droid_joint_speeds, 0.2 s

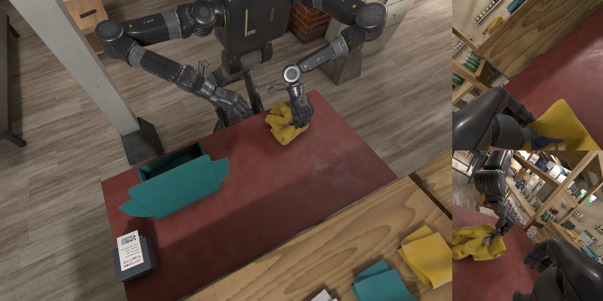R joints 55 97 -65 135 105 -27 -24, 332 -246 233, 20 24 -95, 61 73 31, 47, tips 16 16 124, 21 78 125, 4 78 126, -13 78 122, -28 80 109. L joints 92 13 -120 114 34 -79 119, 426 2 99, 14 0 -99, -99 0 -14, 0, tips 15 -37 125, 21 -53 126, 4 -50 127, -12 -47 122, -27 -49 109. Torso joints 342. Base. Camera 826 -492 932, -45 17 -88, 44 90 -5

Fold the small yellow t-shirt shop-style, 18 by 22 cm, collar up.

[0.03, 0.02, 0.03, 0.01, 0.03, -0.04, 0.01, 0.51, 0.000, 0.000, 0.000, 0.000, 0.000, 0.000, 0.000, 0.000, 0.000, 0.000, 0.000, 0.000, 0.000, 0.000, 0.000, -0.10, -0.03, -0.06, -0.31, -0.12, 0.20, -0.07, 1.00, 0.000, 0.000, 0.000, 0.000, 0.000, 0.000, 0.000, 0.000, 0.000, 0.000, 0.000, 0.000, 0.000, 0.000, 0.000, -0.015, 0.000, 0.000, 0.00]
